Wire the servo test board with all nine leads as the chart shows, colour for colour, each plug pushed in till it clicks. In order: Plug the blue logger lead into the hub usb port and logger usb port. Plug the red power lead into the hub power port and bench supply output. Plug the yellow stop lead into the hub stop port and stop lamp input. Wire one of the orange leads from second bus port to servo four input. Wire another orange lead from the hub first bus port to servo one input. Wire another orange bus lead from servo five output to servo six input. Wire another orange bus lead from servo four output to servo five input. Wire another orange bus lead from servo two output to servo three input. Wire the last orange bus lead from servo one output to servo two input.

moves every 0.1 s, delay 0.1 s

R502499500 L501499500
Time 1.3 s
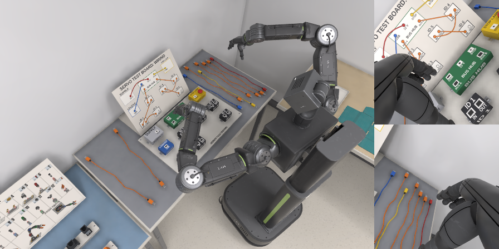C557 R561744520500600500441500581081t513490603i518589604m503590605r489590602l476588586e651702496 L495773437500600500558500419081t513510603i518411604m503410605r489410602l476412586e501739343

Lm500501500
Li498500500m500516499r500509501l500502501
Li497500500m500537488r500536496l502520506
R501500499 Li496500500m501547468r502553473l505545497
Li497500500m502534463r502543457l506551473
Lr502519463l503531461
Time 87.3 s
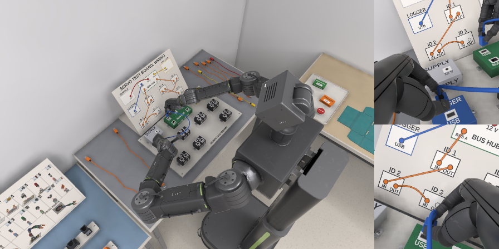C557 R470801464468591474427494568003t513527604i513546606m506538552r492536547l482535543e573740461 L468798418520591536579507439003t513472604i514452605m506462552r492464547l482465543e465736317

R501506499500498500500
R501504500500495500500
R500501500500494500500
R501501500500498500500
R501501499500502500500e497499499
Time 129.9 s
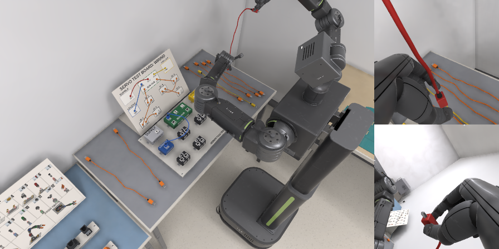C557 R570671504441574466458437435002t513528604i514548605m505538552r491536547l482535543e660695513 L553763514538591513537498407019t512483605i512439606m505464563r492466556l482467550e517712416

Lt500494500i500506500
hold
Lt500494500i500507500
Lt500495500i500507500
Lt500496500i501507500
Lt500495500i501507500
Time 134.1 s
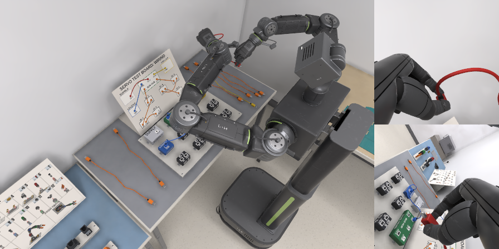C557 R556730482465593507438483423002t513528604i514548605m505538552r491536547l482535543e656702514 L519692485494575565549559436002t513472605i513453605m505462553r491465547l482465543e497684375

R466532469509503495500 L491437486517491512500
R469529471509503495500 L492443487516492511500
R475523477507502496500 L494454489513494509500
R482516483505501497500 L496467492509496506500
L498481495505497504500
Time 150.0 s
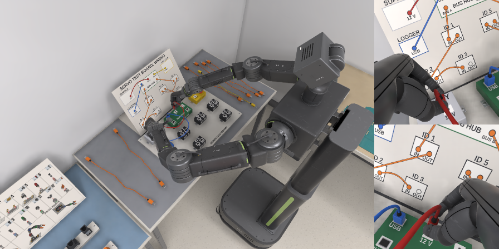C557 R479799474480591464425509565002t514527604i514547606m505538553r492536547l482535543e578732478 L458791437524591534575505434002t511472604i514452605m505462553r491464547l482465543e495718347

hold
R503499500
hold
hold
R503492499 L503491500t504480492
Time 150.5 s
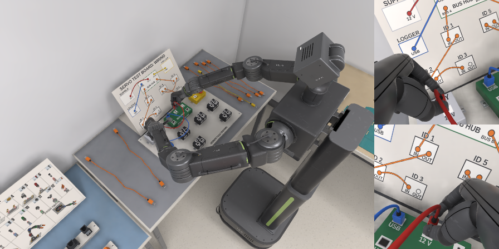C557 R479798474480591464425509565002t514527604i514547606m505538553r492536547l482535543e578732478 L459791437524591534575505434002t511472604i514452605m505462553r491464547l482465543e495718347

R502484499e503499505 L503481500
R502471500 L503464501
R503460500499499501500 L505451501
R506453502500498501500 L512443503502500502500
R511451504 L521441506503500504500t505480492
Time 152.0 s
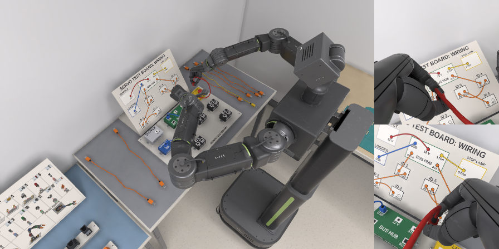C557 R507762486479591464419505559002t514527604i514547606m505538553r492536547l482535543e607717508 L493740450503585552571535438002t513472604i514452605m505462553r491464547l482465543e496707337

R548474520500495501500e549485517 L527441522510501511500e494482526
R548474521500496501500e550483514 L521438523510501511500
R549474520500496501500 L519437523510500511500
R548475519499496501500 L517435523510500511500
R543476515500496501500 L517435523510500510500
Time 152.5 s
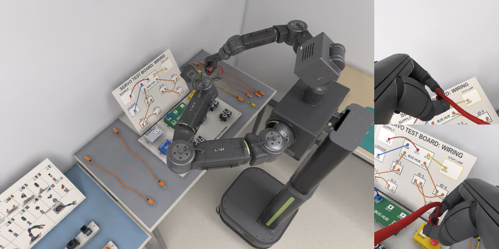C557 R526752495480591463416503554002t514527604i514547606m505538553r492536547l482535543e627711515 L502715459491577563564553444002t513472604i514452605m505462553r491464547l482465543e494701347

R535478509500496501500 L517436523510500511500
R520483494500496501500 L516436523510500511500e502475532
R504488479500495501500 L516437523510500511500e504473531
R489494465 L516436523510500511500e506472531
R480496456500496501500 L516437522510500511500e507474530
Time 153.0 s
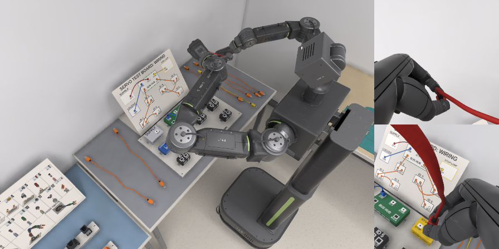C557 R536745494480590462413501549002t514527604i514547606m505538553r492536547l482535543e640708516 L508689470481566572555568452002t513472604i514452605m505462553r491464547l482465543e494691359

R476497453500496501500 L515438521509500510500e508475528
R477498454500496501500 L515442520509500510500e510476527
R481498461 L513452516507500508500
R487499471500498501500 L510464511506500506500
R492499483 L506478506
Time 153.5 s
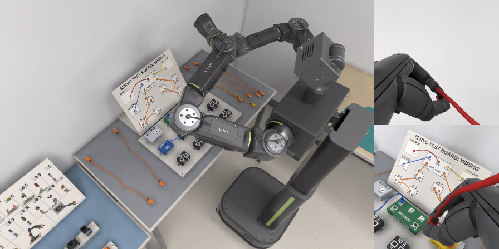C557 R527744477481590462411501545002t514527604i514547606m505538553r492536547l482535543e627708515 L513666479473555579545580460002t513472604i514452605m505462553r491464547l482465543e498680370

hold
R499499496
L502499499501500501500
hold
hold
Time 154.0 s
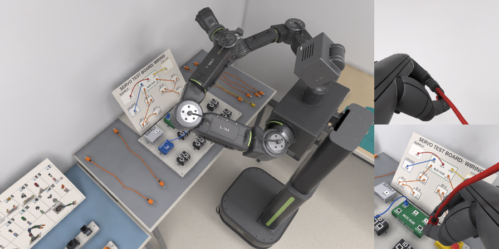C557 R525744474481590461410500544002t514527604i514547606m505538553r492536547l482535543e623708515 L514662480472552580543582462002t513472604i514452605m505462553r491464547l482465543e499679373

hold
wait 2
R500500499 L499500498
hold
Rt501519493r500501500
R500500499
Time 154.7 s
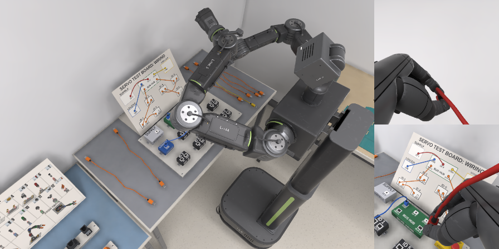C557 R525744474481590461410500544002t514527604i514547606m505538553r492536547l482535543e623708515 L514662480471552581543582463002t513472604i514452605m505462553r491464547l482465543e499679372

hold
hold
R500501498503500501500
R500503498505500501500
R499508497508500502500
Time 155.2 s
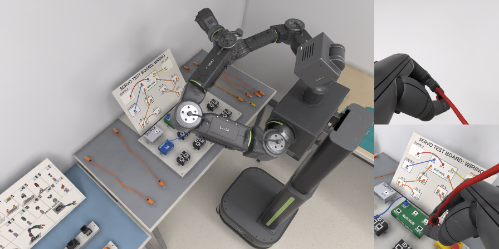C557 R525745474481591462410499544002t513527604i514547606m505538553r492536547l482535543e623709514 L514663480471552581543582462002t513472604i514452605m505462553r491464547l482465543e499679372

R498511497509500502500e492499498
R498512497508500502500e493503498
R499512497506500501500e495502499
R500511498e497506499
R501511498e498507499
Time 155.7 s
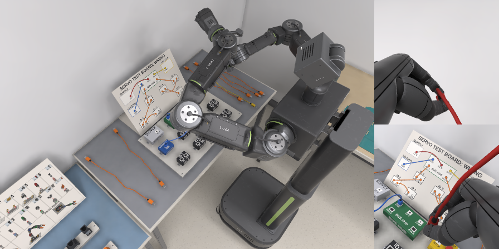C557 R524749474479594472410493544002t513527604i514547606m505538553r492536547l482535543e621709514 L514663480471552581543582463002t513472604i514452605m505462553r491464547l482465543e499679372

R501508499e498504499
R501506499
hold
hold
hold
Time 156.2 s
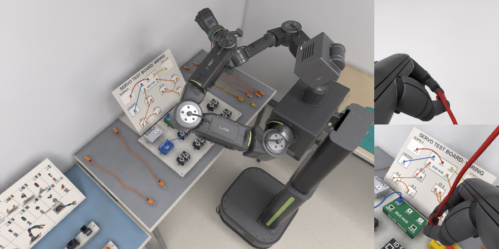C557 R524752474479594473410493544002t513527604i514547606m505538553r492536547l482535543e620711514 L514663480471552581543582462002t513472604i514452605m505462553r491464547l482465543e499679372

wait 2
Rt501511496i502488495
Rt500502499i500498499
R501500499t500499500i500501500
Rt500499500i500501500 Lt502480493
Rt500498500i500502500
Rt500498500i500502500
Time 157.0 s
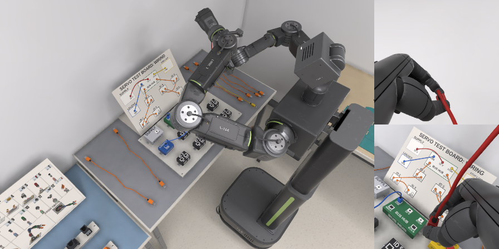C557 R524752474479594473410493544005t513526604i514549606m505538553r492536547l482535543e620711514 L514663480471552581543582463002t513472604i514452605m505462553r491464547l482465543e499679372

Rt500493500i499509499m500499502r500499502l500499502
Rt500489500i499513499m500498504
Rt500492500i499511500m500499506r500498505l501498504
Rt500496500m500500505r500500503l500500503
Rm500501505r500500503l500500503
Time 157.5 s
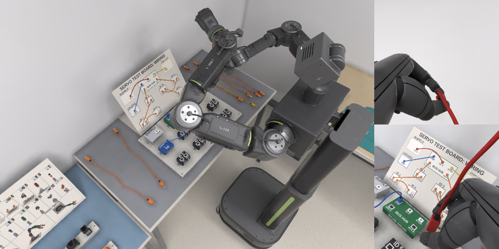C557 R524752474479594473410493544020t513516604i513561605m505536557r492535550l482534545e620711514 L514663480471552581543582462002t513472605i514452605m505462553r491464547l482465543e499679372

Rr500500502l500500502
Rm500500502
R501499500r500500502l500500501
R502498502r500500501
R505497507499500500500
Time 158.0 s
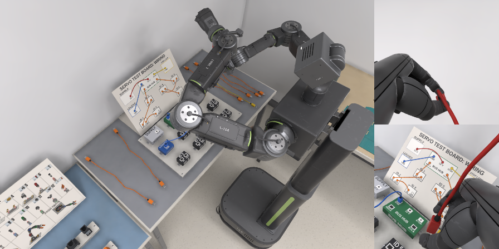C557 R524752474479594473410493544022t513515604i513563606m505537562r492535554l482533549e620711514 L514663480471552581543582462002t513472605i514452605m505462553r491464547l482465543e499679372

R508495514497500500500r500499501l501499501
R513493522495500499500
R516491529494499499500
R518490533494500499500
R517489532494500499500
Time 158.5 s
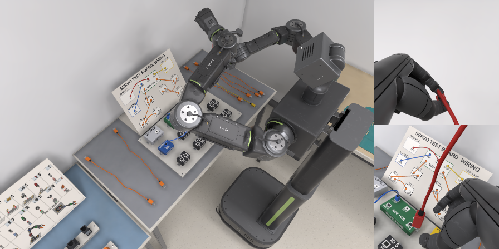C557 R527751480480593468410495544022t513515604i513563606m505536562r492534555l482533550e627710515 L514663480471552581543582463002t513472605i514452605m505462553r491464547l482465543e499679372

R514491525495500499500
R510493517496500499500
R505496509
hold
hold
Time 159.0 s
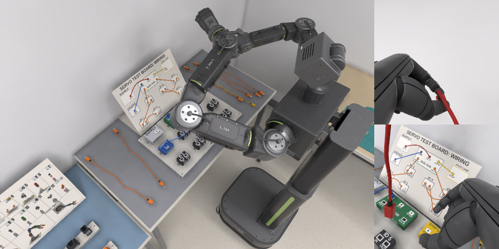C557 R533747490481591462410499544022t513515604i513563606m505536562r492534555l482533550e635709516 L514663480471552581543582462002t513472605i514452605m505462553r491464547l482465543e499679372

hold
hold
R499501496500498498500t500502500i500498500
R496503493500496496500t500504500i500495499 Lt504480492
R492505489499494492500t500510499i501489498m500500498r500500498l500500499
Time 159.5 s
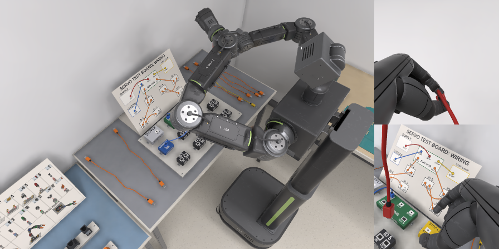C557 R532747490482591462410500543021t513516604i513562606m505536562r492534555l482533550e635708516 L514663480471552581543582462002t513472605i514452605m505462553r491464547l482465543e499679372

R488507485499492489500t500501500i500500499m500500501r499500500l500500501
R486508481499490486500i500503500m500500501r500500501l500500501e462493495
R485508478499489486500r500500501
R487506477499491488500i500502501
R489504476500494491500t500499500
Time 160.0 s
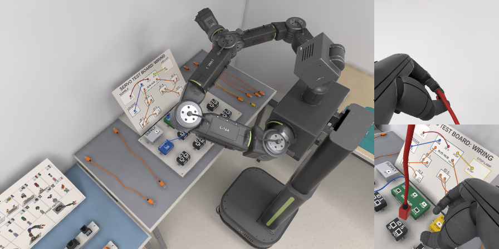C557 R528751483502591459407516532018t513518604i513561605m505536562r492534556l482533551e624707515 L514663480471552580543582462002t514472604i514452605m505462553r491464547l482465543e499679372

R492502477500496495500
R494501479
R496500483
R497500487
hold
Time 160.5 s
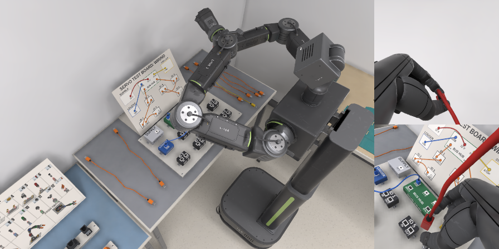C557 R525752475509591459406522527019t513518604i513561605m505536562r492534556l482533551e615706512 L514663480471552581543582463002t514472604i514452605m505462553r491464547l482465543e499679372

hold
R501499498
hold
R501499499
hold
R501499500
R503498501500501501500
R504498501
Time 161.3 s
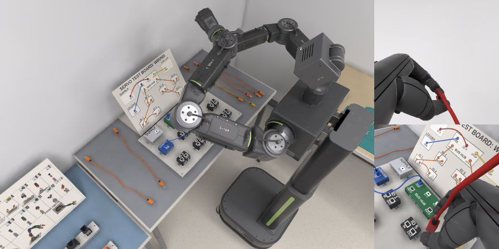C557 R524752474509591459406522527019t513518604i513561605m505536562r492534556l482533551e614706512 L514663480471552581543582463002t514472604i514452605m505462553r491464547l482465543e499679372

Lt501480492
hold
hold
hold
hold
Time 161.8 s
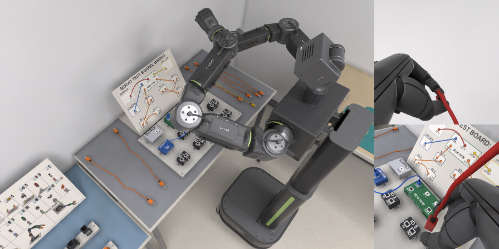C557 R525751474508591459406521528019t513518604i513561605m505536562r492534556l482533551e615706512 L514663480471552581543582462002t512472604i514452605m505462553r491464547l482465543e499679372

Rt500505500i500495500
hold
Ri500495500
Rt500504500i500494500
Ri500495500
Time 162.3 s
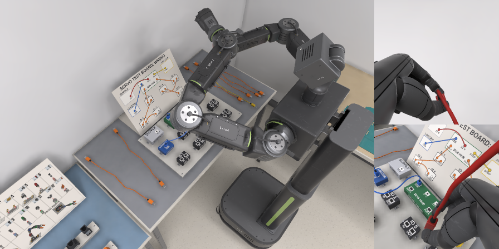C557 R525751474508591459406521528012t513522604i513557606m505536562r492534556l482533551e615706512 L514663480471552581543582462002t512472604i514452605m505462553r491464547l482465543e499679372

Rt500503500i500494500
Rt500503500i501494500 Lt504480492
Rt500504500i501494500
Rt500504500i501494500
Rt500504499i500494498l500500499
